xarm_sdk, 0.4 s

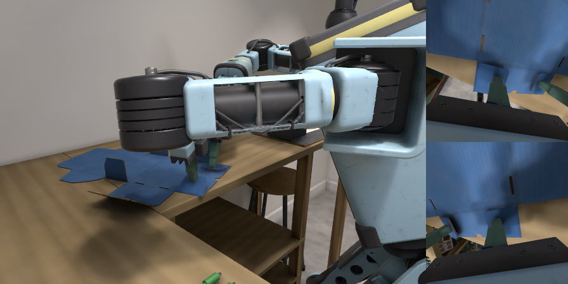R 419 -5 21, 1 28 -96, -1 -96 -28, 0. L 420 133 32, 1 -23 -97, -1 -97 23, 0. Base. Camera 92 812 359, 35 -89 -30, -93 -37 0
right.set_servo_cartesian([419.0, -4.6, 21.0, -163.8, -0.6, -1.0])
right.set_gripper_position(0)
left.set_servo_cartesian([420.3, 132.8, 31.5, 166.9, -0.5, -0.3])
left.set_gripper_position(0)
base.move(0.0, 0.0, 0.0)

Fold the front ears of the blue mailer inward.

right.set_servo_cartesian([419.3, -12.6, 47.8, -166.9, -0.5, -0.5])
left.set_servo_cartesian([421.2, 140.7, 45.9, 167.0, -0.5, -0.3])
left.set_gripper_position(3)
base.move(0.0, 0.2, 0.0)
